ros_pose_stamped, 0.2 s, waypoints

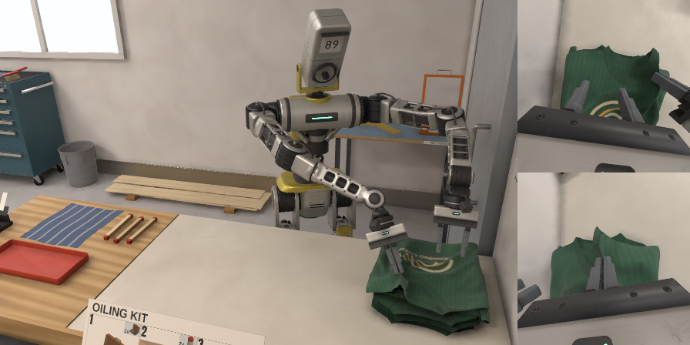R 620 110 937, 60 19 -78, -19 -91 -36, 3. L 634 251 994, 34 -17 -93, -45 -89 0, 52. Base. Camera 1659 -362 1729, -91 8 -40, 10 99 -4
right_pose: {position: {x: 0.6204, y: 0.1105, z: 0.9370}, orientation: {x: -0.932, y: 0.146, z: -0.296, w: 0.146}}
right_gripper: {position: 0.0032}
left_pose: {position: {x: 0.6338, y: 0.2512, z: 0.9937}, orientation: {x: 0.954, y: -0.229, z: 0.188, w: 0.045}}
left_gripper: {position: 0.0521}
base: {forward: 0.0000, left: 0.0000, turn_left: 0.000}

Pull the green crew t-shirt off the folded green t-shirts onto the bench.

right_pose: {position: {x: 0.6064, y: 0.1081, z: 0.9597}, orientation: {x: -0.932, y: 0.178, z: -0.280, w: 0.147}}
right_gripper: {position: 0.0000}
left_pose: {position: {x: 0.6337, y: 0.2513, z: 0.9938}, orientation: {x: 0.954, y: -0.229, z: 0.188, w: 0.045}}
base: {forward: -0.0001, left: 0.0000, turn_left: 0.000}
